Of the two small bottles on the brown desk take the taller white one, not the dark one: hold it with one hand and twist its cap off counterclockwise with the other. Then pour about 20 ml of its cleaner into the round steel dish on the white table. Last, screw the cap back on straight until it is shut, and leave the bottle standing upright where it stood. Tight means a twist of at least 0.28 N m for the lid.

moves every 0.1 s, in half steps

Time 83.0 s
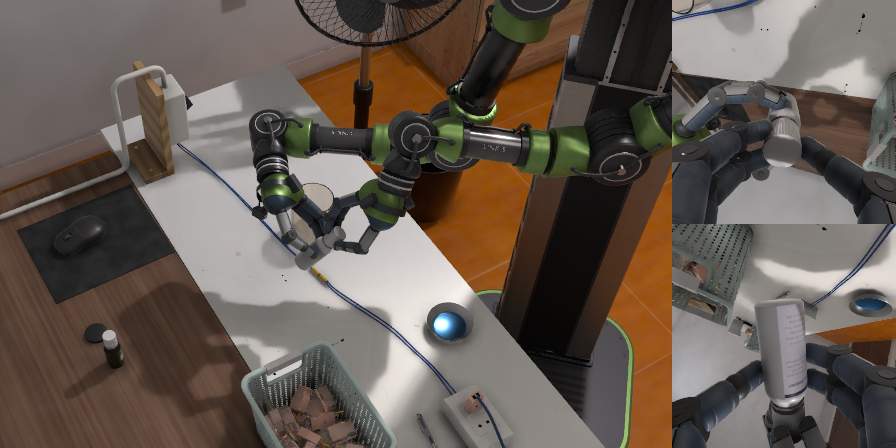C550 R501844522558549435552539576026t500479644i512522646m488522646e564812564 L510834521437578501525521406016t500518644i512483646m488487645e628790536

L502500501445562502500
L502500501458548504500
L502500501468540503500
L502502501472536502500
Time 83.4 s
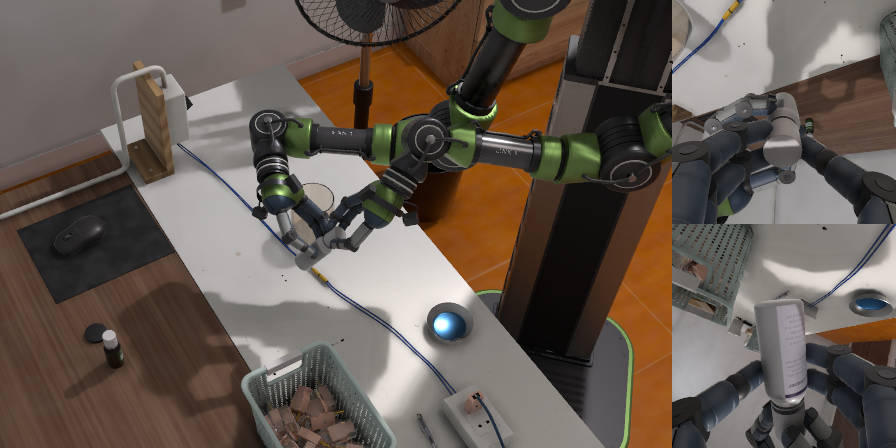C550 R501844522558549435552539576026t500479644i512522646m488522646e564812564 L510834521437578501494496400016t500518644i512483646m488487645e633795536

L502500501472532502500
L504502501472532502500
R504496501502498500500 L504502499472532502500
L504502499472534502500
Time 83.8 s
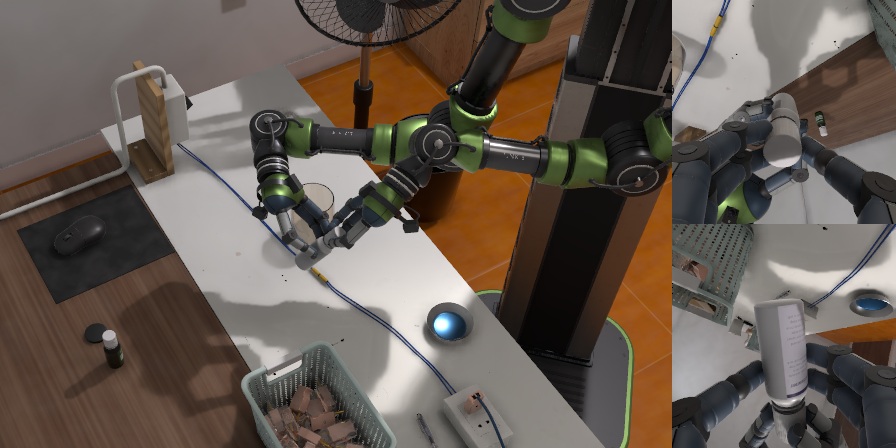C550 R501844522558549435552540576026t500479644i512522646m488522647e564812564 L510834522437577501479484403016t500518644i512483646m488487645e636797536

L502502500472534502500
L502502500472534502500
L502502500472534502500
L502502500474532502500i500526488m500516493
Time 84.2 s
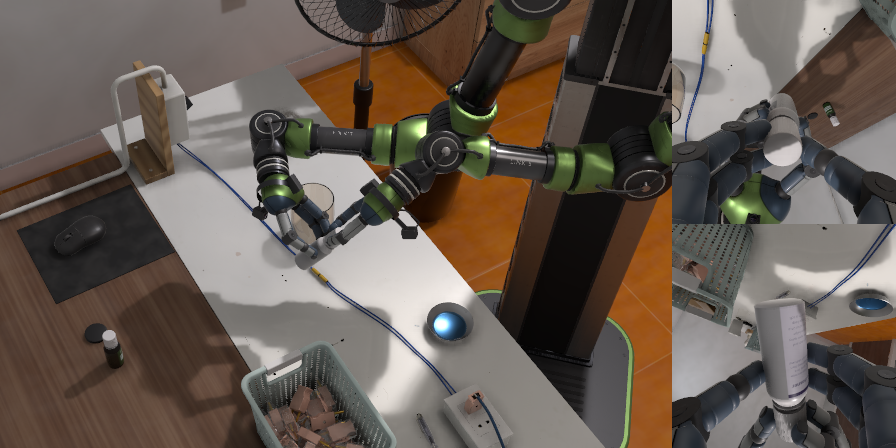C550 R501844522558549435552539576026t500480643i512523647m488523647e564812564 L510834521436577501461469413015t500518644i512482646m488488645e639799535

L502502500480524501500i500527488m500513495
hold
hold
Rt500524490i500475490m500475490
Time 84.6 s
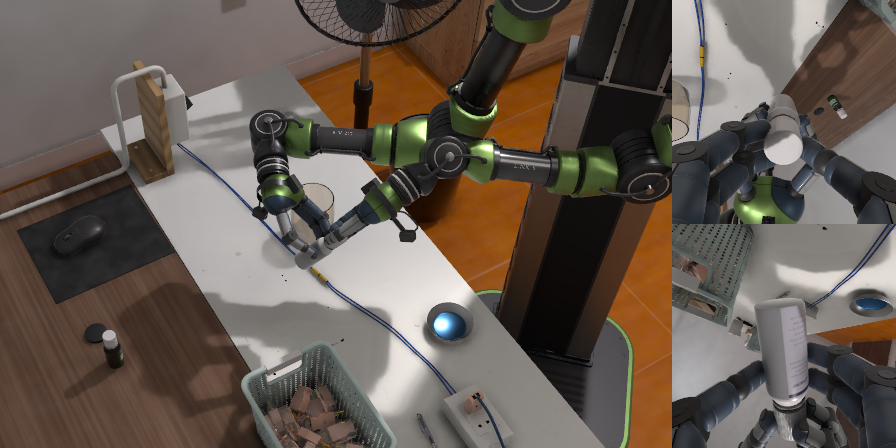C550 R501844522558549435552539576026t500480643i512523647m488523647e564812564 L510834522436577502453463420015t500518644i512482646m488490645e641800535

hold
hold
hold
hold
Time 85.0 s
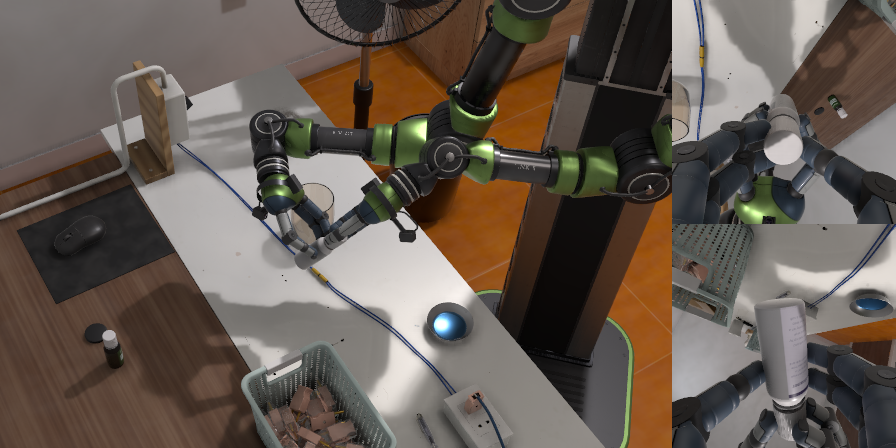C550 R501844522558549435552539576026t500480643i512523647m488523647e564812564 L510834522436577502453463420015t500518644i512482646m488490645e641800535

hold
hold
hold
hold
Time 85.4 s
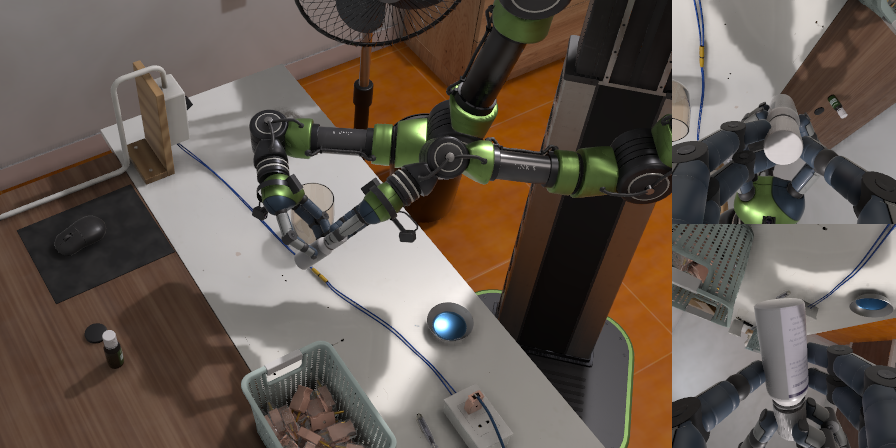C550 R501844522558549435552539576026t500480643i512523647m488523647e564812564 L510834522436577502453463420015t500518644i512482646m488490645e641800535

hold
Li500528487m500510496
hold
hold
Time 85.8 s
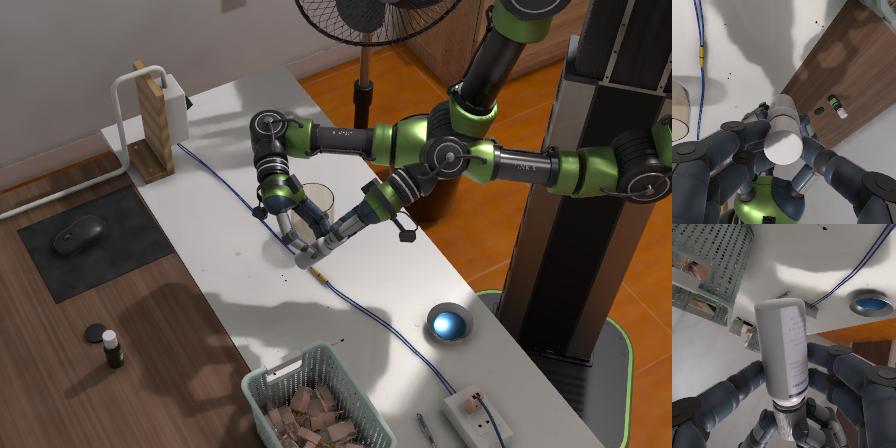C550 R501844522558549435552539576026t500480643i512523647m488523647e564812564 L510834522436577502453463420015t500518644i512482646m488490645e641800535

hold
hold
hold
hold
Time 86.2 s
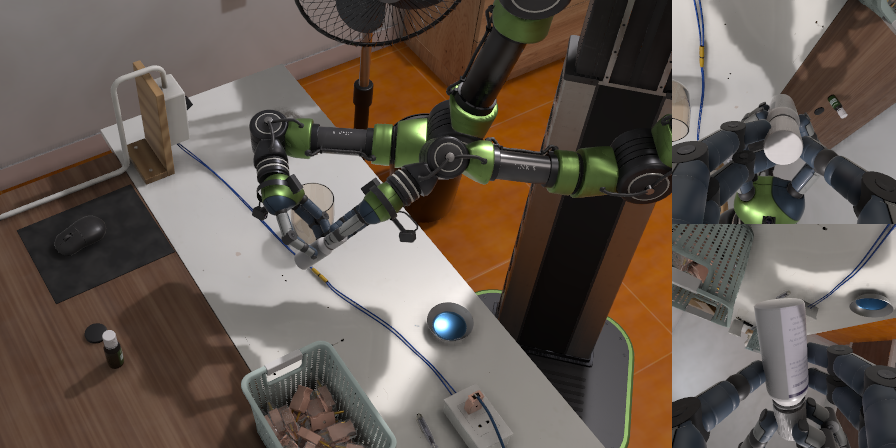C550 R501844522558549435552539576026t500480643i512523647m488523647e564812564 L510834522436577502453463420015t500518644i512482646m488490645e641800535

hold
hold
hold
hold
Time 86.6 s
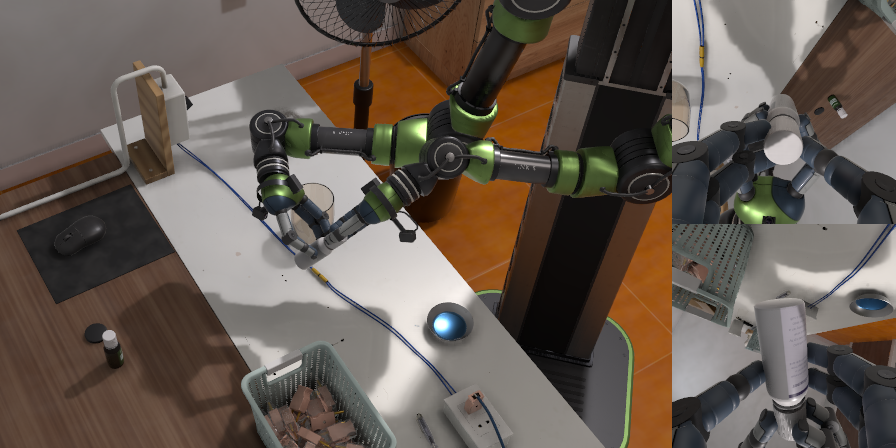C550 R501844522558549435552539576026t500480643i512523647m488523647e564812564 L510834522436577502453463420015t500518644i512482646m488490645e641800535

hold
hold
hold
Ri500475489m500474489
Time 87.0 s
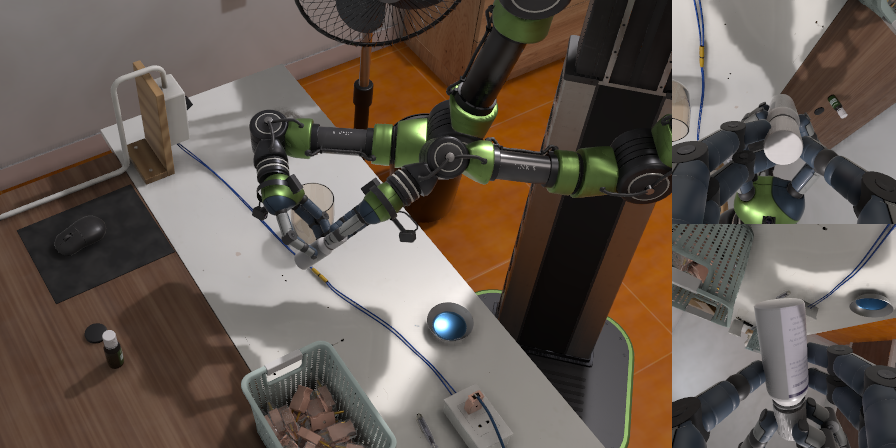C550 R501844522558549435552539576026t500480643i512523647m488523647e564812564 L510834522436577502453463420015t500518644i512482646m488490645e641800535

hold
hold
hold
hold
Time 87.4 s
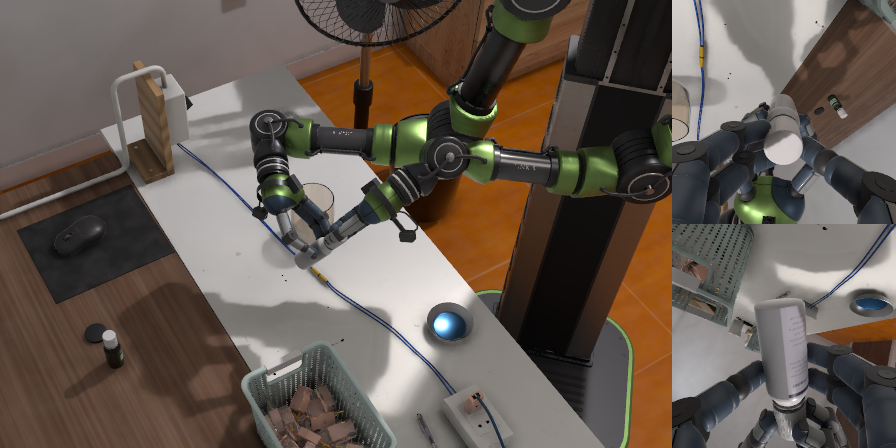C550 R501844522558549435552539576026t500480643i512523647m488523647e564812564 L510834522436577502453463420015t500518644i512482646m488490645e641800535

hold
hold
hold
hold
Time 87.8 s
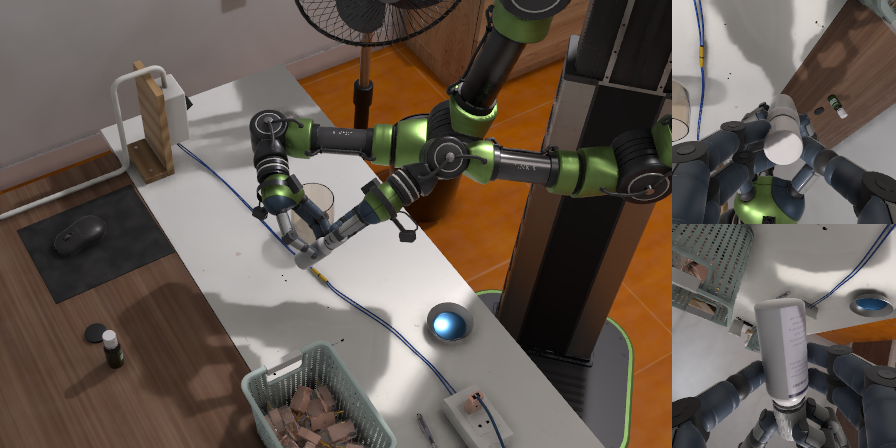C550 R501844522558549435552539576026t500480643i512523647m488523647e564812564 L510834522436577502453463420015t500518644i512482646m488490645e641800535

Lt500475487m500509497
L501502498496502501500
Rt500523491 L502502500492508500500
L503502497488512501500
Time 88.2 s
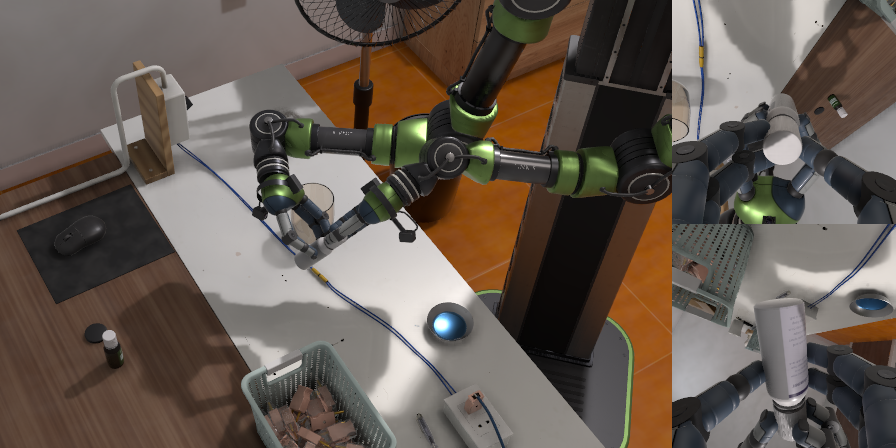C550 R501844522558549435552539576026t500480643i512523647m488523647e564812564 L510834522436577502452462421014t500517644i512481646m488489645e641800535

L504500499486516501500
L503500497486516501500
L501500498488512501500
Lt500476488i500530486
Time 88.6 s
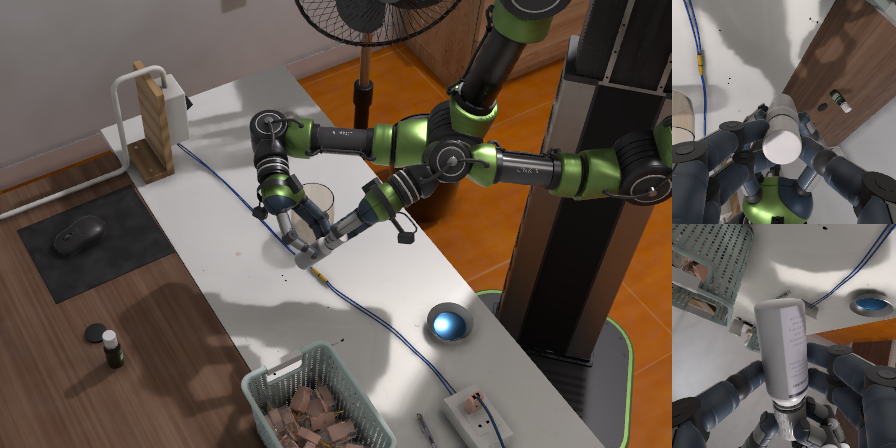C550 R502844522558549435552539576026t500479643i512523647m488522647e564812564 L510834522436577502447458427014t500517643i512481646m488490645e642801534

L502502500
hold
hold
L503502497506490501500
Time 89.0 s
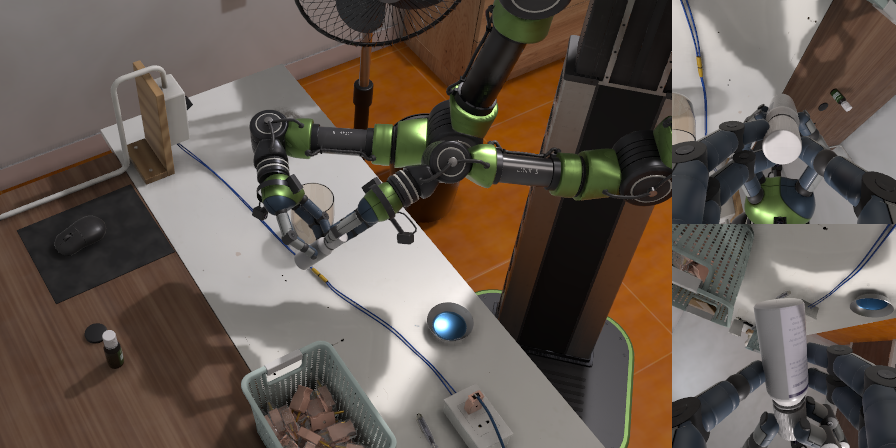C550 R501844522558549435552539576026t500480643i512523647m488522647e564812564 L510834522436577502446457428014t500517643i512481646m488490645e642801534

L503502497516478500500
L501500498522470499500
L501500498524468498500
L502500500518474500500
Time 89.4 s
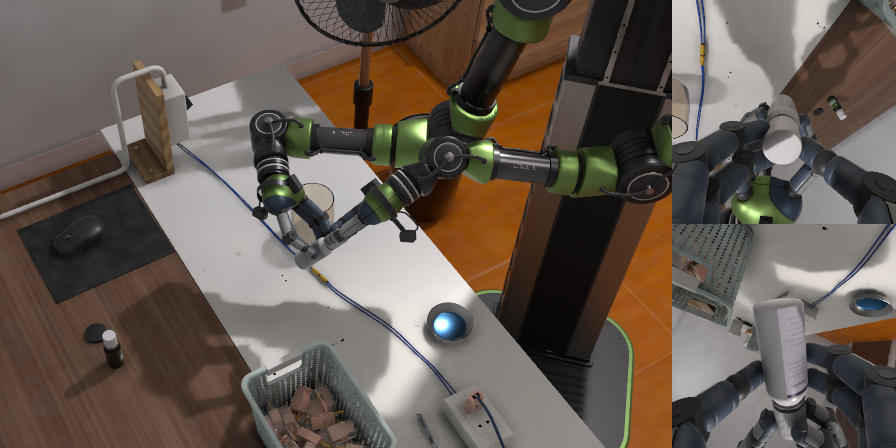C550 R502844522558549435552539576026t500479644i512522646m488522647e564812564 L510834521436577502456466417014t500517643i512481646m488489645e640799535

hold
R505496503503502505500
R506496501509506510500
R508496500515510521500 L502502500500498500500
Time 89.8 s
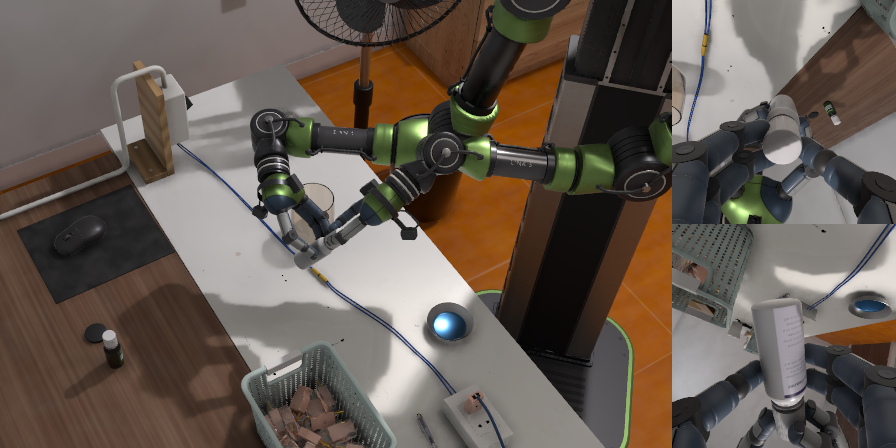C550 R502844522557551436551539576026t500478644i512521646m488521647e565812563 L510834521436577501462470413014t500517643i512481646m488489645e639799535

R510494500519514528500
R510492500522518534500
R512492499525520537500
R512494497527520537500
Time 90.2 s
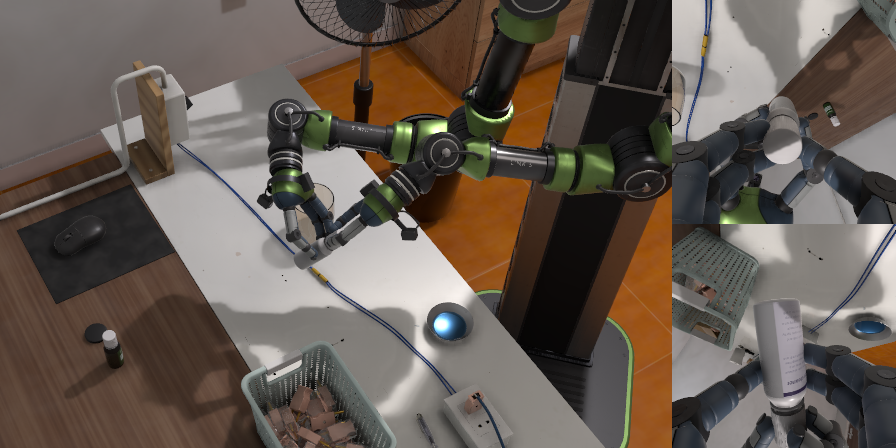C550 R502844522541567438551539576026t500478645i512521646m488521646e574813562 L510834521436577501462470412014t500517643i512481646m488489645e639799535

R512494497525518535500
R510494498521514530500t500526490i500478491m500477491
R508494500516512523500
hold
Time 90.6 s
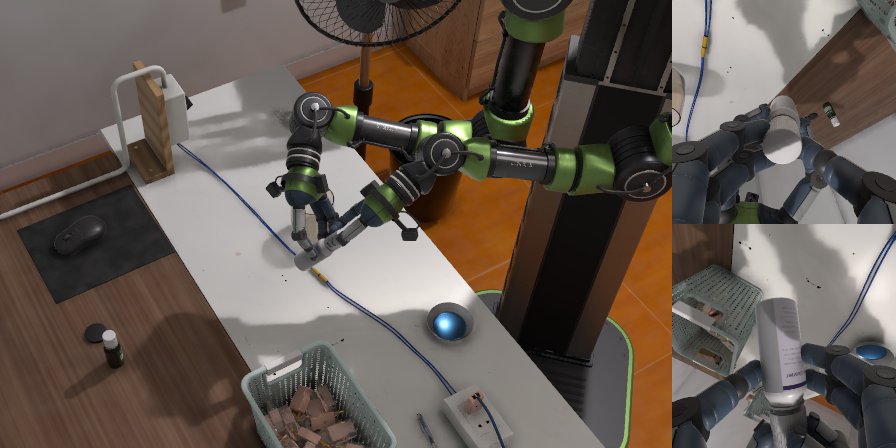C550 R502843522524580444551539577026t500477645i512520646m488520646e584814562 L510834521436577501462470412014t500517643i512481646m488489645e639799535

Rt500527488i500480491m500478491
hold
hold
hold
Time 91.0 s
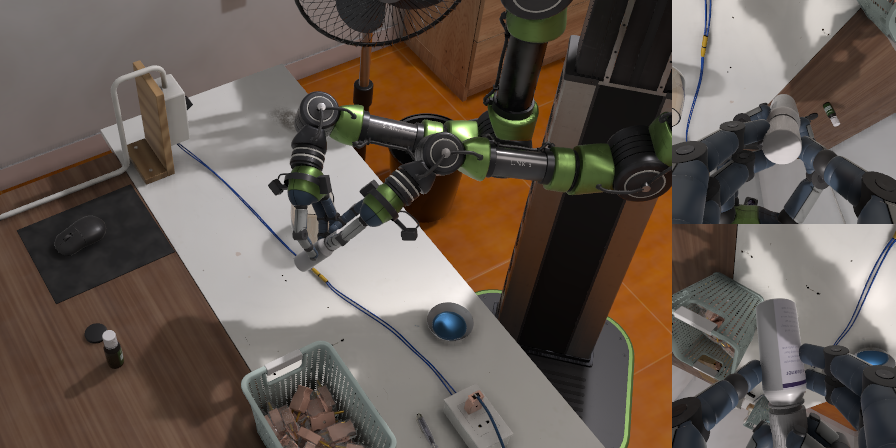C550 R502843522520581445551539577026t500477645i512519645m488520646e586814561 L510834521436577501462470413014t500517643i512481646m488489645e639799535

hold
hold
hold
hold
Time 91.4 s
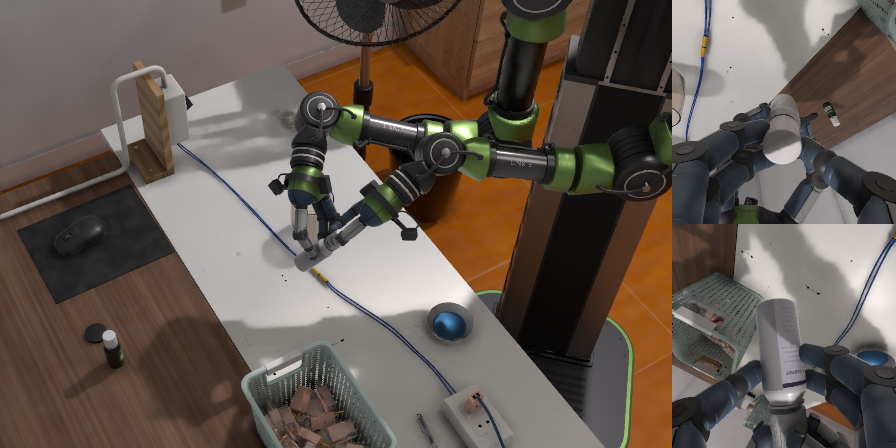C550 R502843522520581445551539577026t500477645i512519645m488520646e586814561 L510834521436577501462470413014t500517643i512481646m488489645e639799535

hold
hold
hold
hold
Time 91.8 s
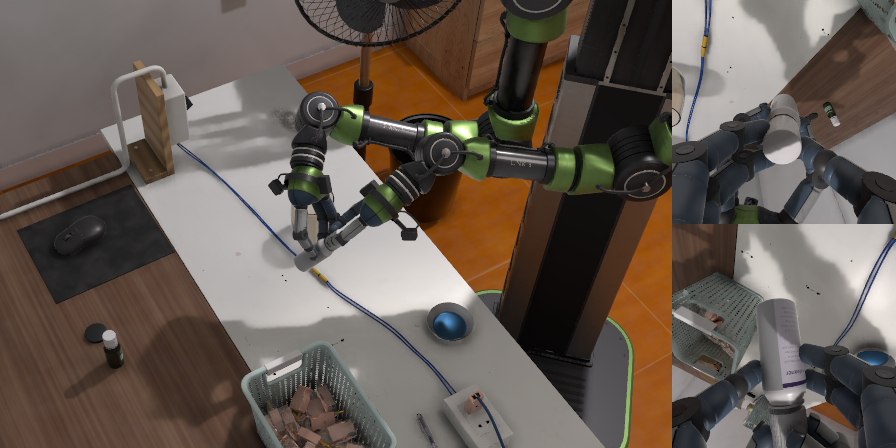C550 R502843522520581445551539577026t500477645i512519645m488520646e586814561 L510834521436577501462470413014t500517643i512481646m488489645e639799535

hold
hold
hold
Rt500528487i500481492
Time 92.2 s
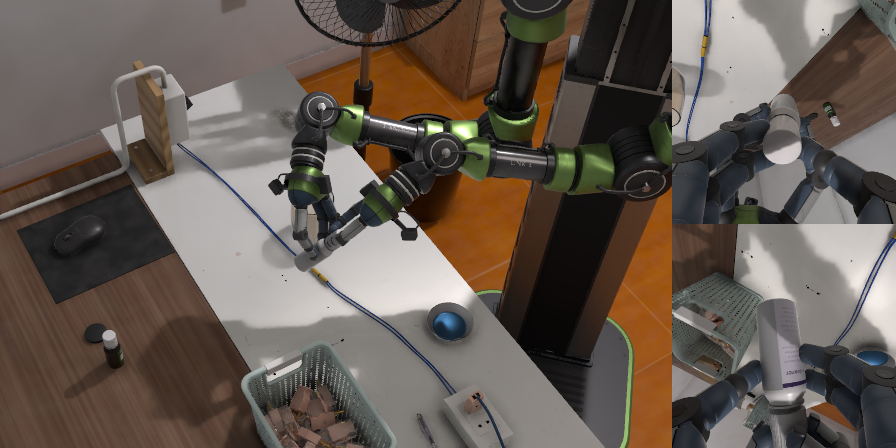C550 R502843522520581445551539577026t500477645i512519645m488520646e586814561 L510834521436577501462470413014t500517643i512481646m488489645e639799535

hold
hold
hold
hold
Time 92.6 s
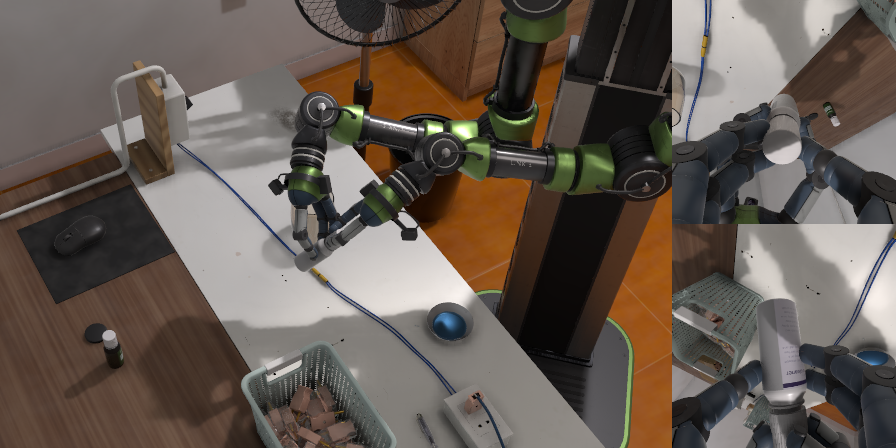C550 R502843522520581445551539577026t500477645i512519645m488520646e586814561 L510834521436577501462470413014t500517643i512481646m488489645e639799535

hold
hold
hold
Lt500477489i500530485
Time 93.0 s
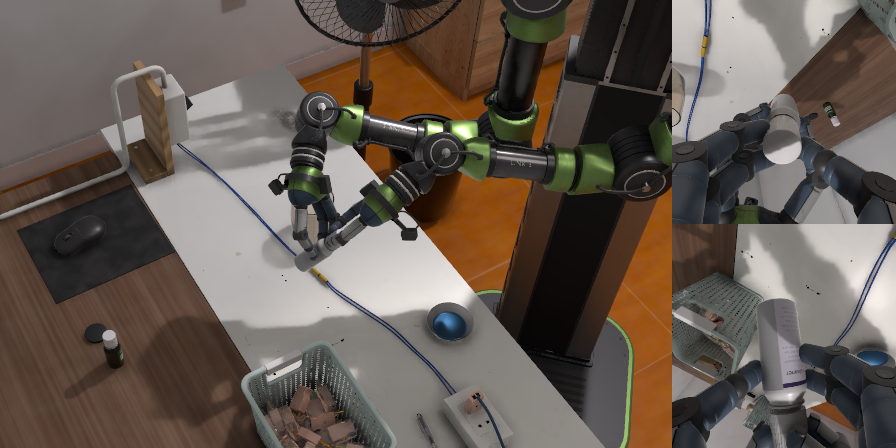C550 R502843522520581445551539577026t500477645i512519645m488520646e586814561 L510834521436577501462470413014t500517643i512481646m488489645e639799535

hold
hold
hold
hold
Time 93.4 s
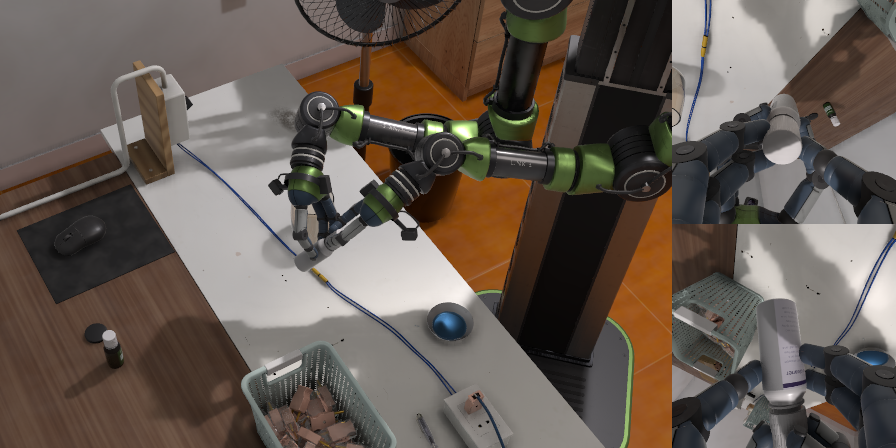C550 R502843522520581445551539577026t500477645i512519645m488520646e586814561 L510834521436577501462470413014t500517643i512481646m488489645e639799535

hold
hold
hold
hold
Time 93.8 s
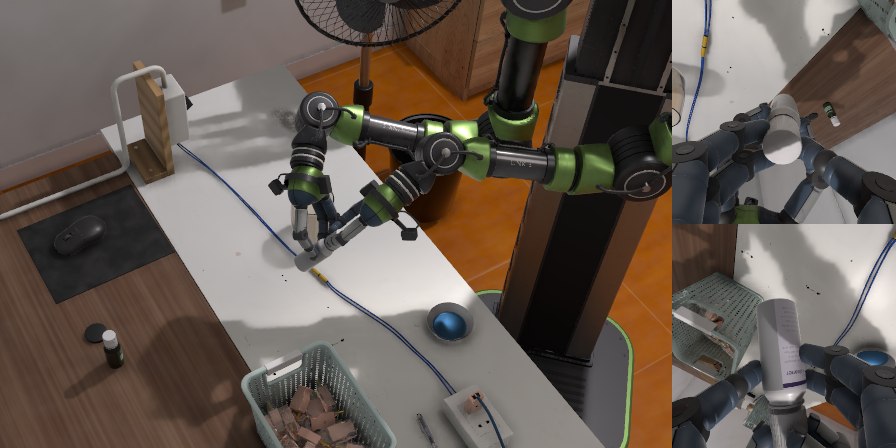C550 R502843522520581445551539577026t500477645i512519645m488520646e586814561 L510834521436577501462470413014t500517643i512481646m488489645e639799535

hold
hold
Rt500529487i500482493m500479492
hold
